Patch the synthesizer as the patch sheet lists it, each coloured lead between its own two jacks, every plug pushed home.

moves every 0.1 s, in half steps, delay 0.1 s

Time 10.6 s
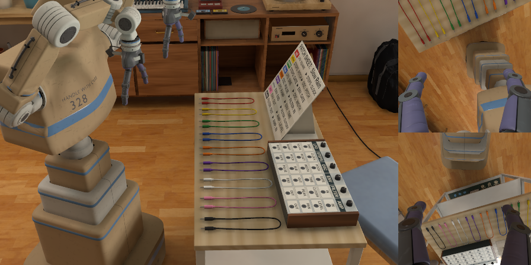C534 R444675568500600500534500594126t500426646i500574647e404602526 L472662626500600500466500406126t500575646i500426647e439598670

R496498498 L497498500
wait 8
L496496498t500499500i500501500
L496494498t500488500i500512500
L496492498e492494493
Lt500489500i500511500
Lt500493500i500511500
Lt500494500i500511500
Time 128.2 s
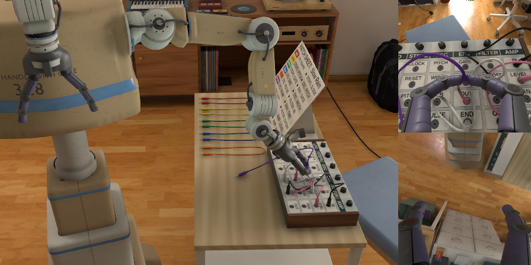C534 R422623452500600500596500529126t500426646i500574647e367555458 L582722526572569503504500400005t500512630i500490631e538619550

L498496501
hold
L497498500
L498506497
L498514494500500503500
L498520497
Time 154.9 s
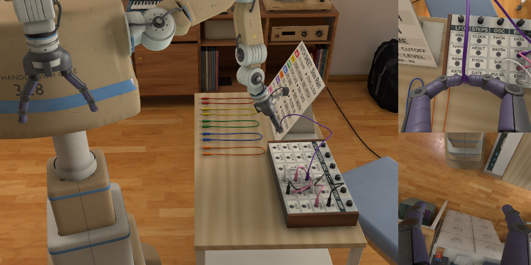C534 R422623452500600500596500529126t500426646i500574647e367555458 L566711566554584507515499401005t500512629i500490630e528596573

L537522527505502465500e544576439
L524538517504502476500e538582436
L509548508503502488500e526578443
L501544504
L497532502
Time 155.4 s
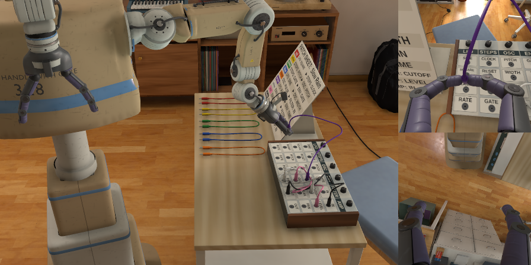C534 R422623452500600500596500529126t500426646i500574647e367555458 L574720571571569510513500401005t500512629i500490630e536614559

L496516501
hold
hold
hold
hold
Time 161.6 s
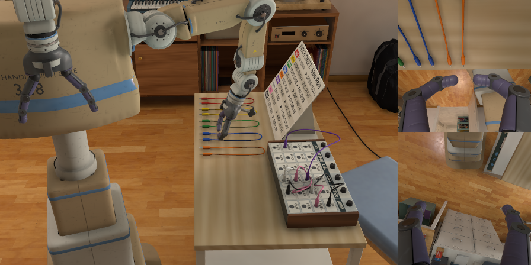C534 R422623452500600500596500529126t500426646i500574647e367555457 L508727575456590499504501400021t500521630i500483631e536611559

L463536504499502524500t500498499i500505498
L476522502500502516500t500498500i500501500
L488510502
Li500498501
hold
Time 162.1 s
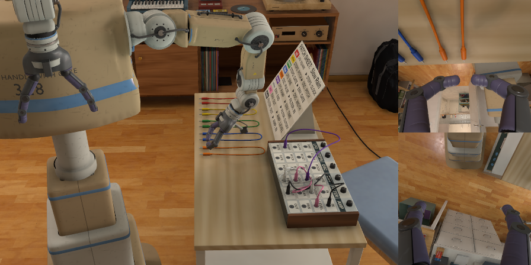C534 R422623452500600500596500529126t500426646i500574647e367555457 L501734576441581499502500400016t500517630i500485631e536622557

Li500499500
L498500501500500500500
L497514500499500506500
L497532500500500513500
L498544501499500518500
L497548500499502518500
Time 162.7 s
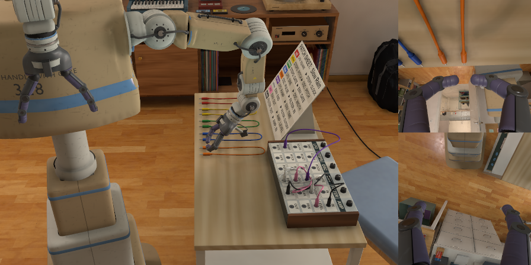C534 R422623452500600500596500529126t500426646i500574647e367555458 L501738576438578499502500400017t500517630i500484631e535628556

L497536493500502513500
L499522486501500507500
L499512486
L498510488
L499506493499500498500
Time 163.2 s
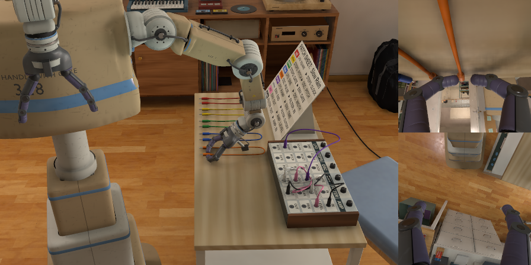C534 R422623452500600500596500529126t500426646i500574647e367555458 L501747573429571499502500400017t500517630i500484631e530642554

hold
hold
Lt500496501i500505501
Li500505500
hold
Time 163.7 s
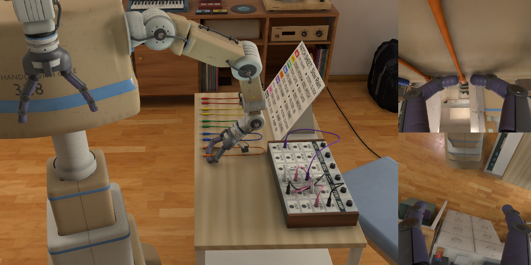C534 R422623452500600500596500529126t500426646i500574647e368555458 L501748572429571499502500400014t500515630i500485631e530642554

Lt500497500i500505500
Lt500497500i500505500
Lt500502500i500500501
Lt500495497i500510494
Lt500488491i500520485
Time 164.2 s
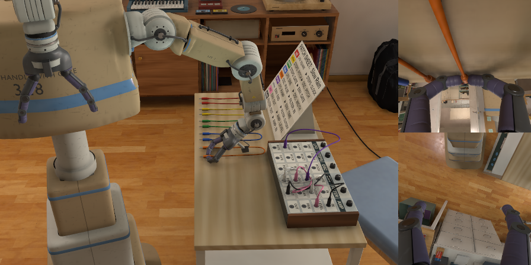C534 R422623452500600500596500529126t500426646i500574647e368555458 L501748572429571499502500400007t500513630i500489631e530642554

Lt500482487i500526478
Lt500483488i500525480
Lt500482488i500527480
hold
Li500527479
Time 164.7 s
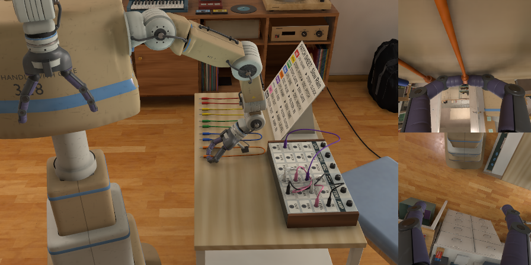C534 R422623452500600500596500529126t500426646i500574647e368555458 L501748572429571499502500400005t500512629i500490630e530642554

L498496501
L498482501501500492500
L502464499501500482500t500483488i500525481
L514442492500500472500t500486491i500521485
L530428483500498462500t500490494i500516490
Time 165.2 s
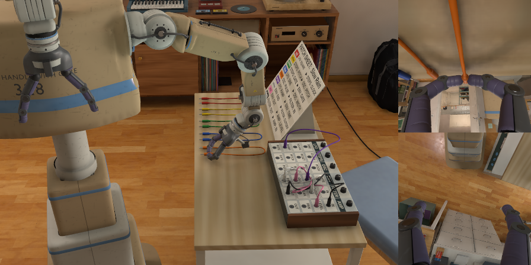C534 R422623452500600500596500529126t500426646i500574647e367555458 L503741571439579499502500400005t500512630i500490630e535629554

L550420473502498455500t500492495i500513492
L567416462501500450500t500490494i500515491
L573418460501500450500t500491495i500513492
L576422460503500449500t500489493i500516489
L576430460502500448500t500488492i500519487
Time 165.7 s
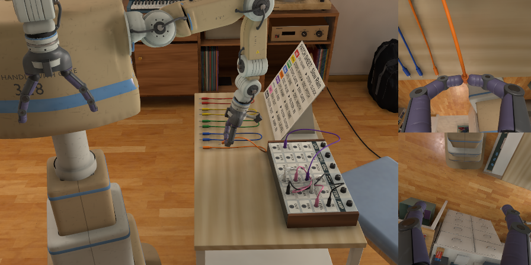C534 R422623452500600500596500529126t500426646i500574647e367555458 L523721562481598500502501400005t500512630i500490630e533595564

L574444461500498449500t500486490i500521484
L576458460500498446500t500484489i500524482
L571472461502500448500t500482487i500526479
L570482462502500448500t500482486i500527478
L570490462500498446500t500480486i500528477
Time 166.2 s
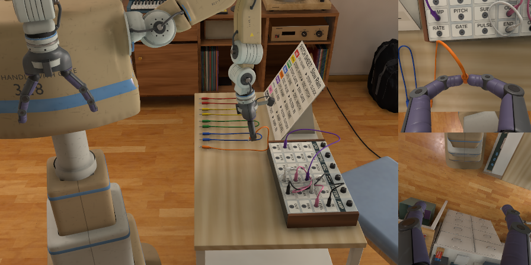C534 R422623452500600500596500529126t500426646i500574647e367555458 L544711551529596502503501400005t500512630i500490630e530589566

L570496462500498446500
L568500463502500448500
L562508468501500453500
L553520473500500459500
L533538484500500472500
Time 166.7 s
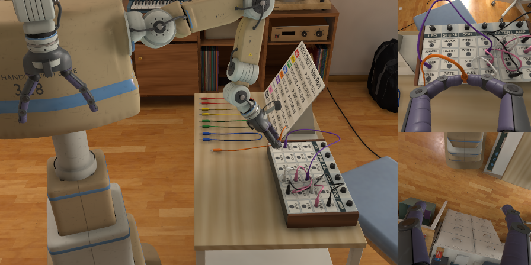C534 R422623452500600500596500529126t500426646i500574647e367555458 L563712542567574503504500400005t500511630i500490631e536605560

L515552490502500483500
L505550496501500492500
L500536500
L497518502t500482486i500528478
Lt500486489i500523483
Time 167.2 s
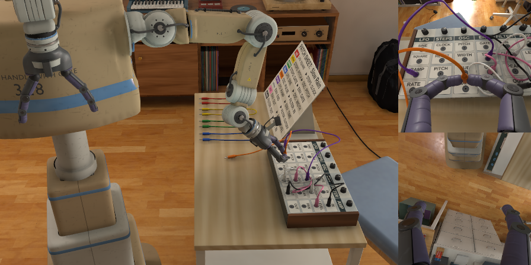C534 R422623452500600500596500529126t500426646i500574647e367555458 L566723540573569503504500400005t500511630i500490631e537618554

Lt500489492i500518488
Lt500491494i500516491
L496498501
L493508501501500502500
L487520500
L487522500503500500500
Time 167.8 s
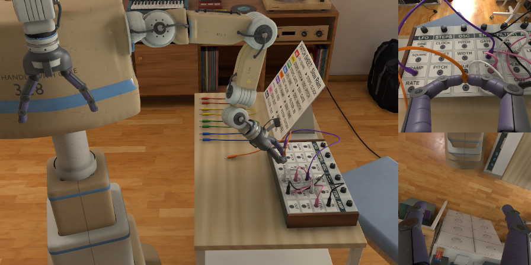C534 R422623452500600500596500529126t500426646i500574647e367555458 L565725540572569503504501400005t500511631i500490631e537621553

L491520502
L494514502
L496510501
L498506501
L498506501
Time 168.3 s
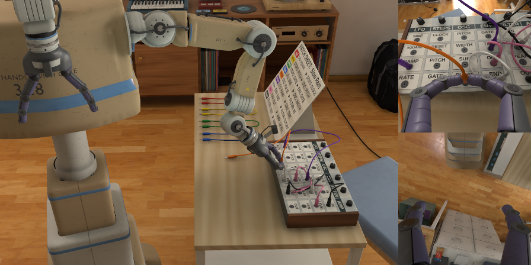C534 R422623452500600500596500529126t500426646i500574647e367555458 L564730540572569504504502400005t500511630i500490631e537625551

Lt500490493i500517489
Lt500488491i500520486
Lt500486490i500522484
Lt500489492i500518488
Lt500491494i500516490
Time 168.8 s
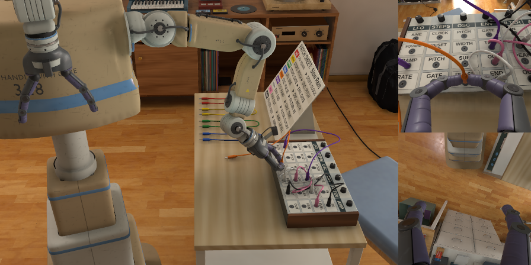C534 R422623452500600500596500529126t500426646i500574647e367555458 L564731540572569504504502400005t500511630i500490631e537625551

L496500501
L496504501
L498508501t500490493i500517489
L498508501t500488492i500520487
L498508501t500486490i500522484
